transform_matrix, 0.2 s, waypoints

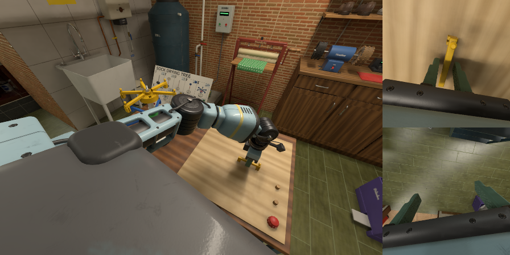R 367 -403 1197, 1 1 -100, 86 51 1, 110. L 560 71 859, 0 -1 -100, -99 -15 0, 28. Base. Head 39 44. Camera 107 52 1424, 56 46 -69, 63 -78 0
right matrix: -0.507 0.862 0.010 0.367 0.862 0.507 0.008 -0.403 0.002 0.013 -1.000 1.197; gripper: 0.110
left matrix: 0.151 -0.989 0.001 0.560 -0.989 -0.151 -0.007 0.071 0.007 0.000 -1.000 0.859; gripper: 0.028
base: 0.000 0.000 0.000
head: 0.682 0.761

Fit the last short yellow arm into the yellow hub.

right matrix: -0.507 0.862 0.011 0.367 0.862 0.507 0.008 -0.403 0.001 0.013 -1.000 1.197
left matrix: 0.146 -0.989 0.002 0.560 -0.989 -0.147 -0.007 0.071 0.007 -0.001 -1.000 0.859
head: 0.680 0.760
